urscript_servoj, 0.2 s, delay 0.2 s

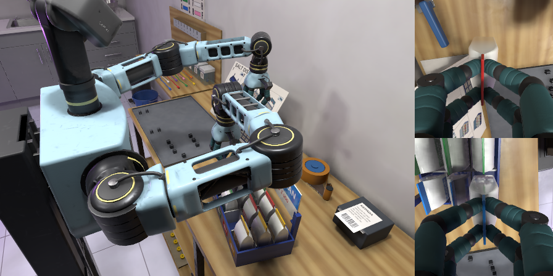R joints 98 13 -96 97 -83 84 96, 412 28 207, 0 1 -100, -97 23 0, 0, tips 18 -6 130, 19 6 130, -19 7 131, -19 -6 131. L joints 98 19 -87 52 -87 99 -155, 606 160 281, 0 0 -100, -99 15 0, 0, tips 19 5 130, 19 -8 130, -19 -8 130, -19 5 130. Torso joints 777. Base. Camera 64 -573 768, 35 74 -57, 90 -44 -1
servoj([1.7148, 0.2306, -1.6758, 1.6871, -1.4402, 1.4739, 1.6724]) # right
rq_move(255) # right
set_thumb([0.018, -0.006, 0.130]) # right
set_index([0.019, 0.006, 0.130]) # right
set_middle([-0.019, 0.007, 0.131]) # right
set_ring([-0.019, -0.006, 0.131]) # right
servoj([1.7149, 0.3388, -1.5244, 0.9141, -1.5207, 1.7280, -2.7096]) # left
rq_move(255) # left
set_thumb([0.019, 0.005, 0.130]) # left
set_index([0.019, -0.008, 0.130]) # left
set_middle([-0.019, -0.008, 0.130]) # left
set_ring([-0.019, 0.005, 0.130]) # left
set_torso([0.777])
set_base([0.000, 0.000, 0.0000])

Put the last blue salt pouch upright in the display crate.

servoj([1.7032, 0.2316, -1.6873, 1.6931, -1.4558, 1.4584, 1.6780]) # right
set_thumb([0.018, 0.016, 0.116]) # right
set_index([0.019, -0.028, 0.106]) # right
set_middle([-0.019, -0.029, 0.103]) # right
set_ring([-0.019, 0.030, 0.103]) # right
servoj([1.7161, 0.3399, -1.5240, 0.9164, -1.5204, 1.7292, -2.7081]) # left
set_thumb([0.019, -0.015, 0.119]) # left
set_index([0.019, 0.028, 0.101]) # left
set_middle([-0.019, 0.026, 0.105]) # left
set_ring([-0.019, -0.026, 0.106]) # left
